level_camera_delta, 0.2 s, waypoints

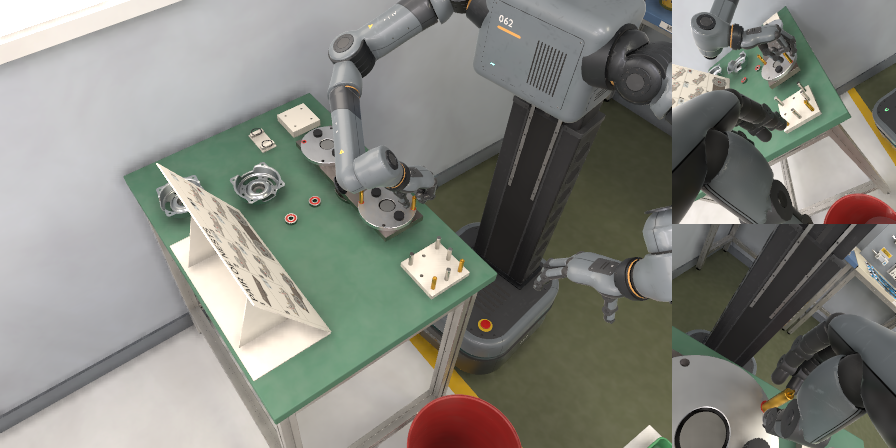R 156 1032 895, 6 100 3, 87 -7 50, 23, tips 16 27 124, 25 67 125, 6 67 125, -13 41 66. L 405 882 536, 0 100 0, 68 0 -73, 96, tips 17 13 122, 29 -106 123, 6 -107 125, -18 -107 121. Base. Camera 1124, -2 78 62, 100 3 0

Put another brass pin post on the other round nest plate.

R500493500t500500500i500500500m500501500r500500500 B500500500
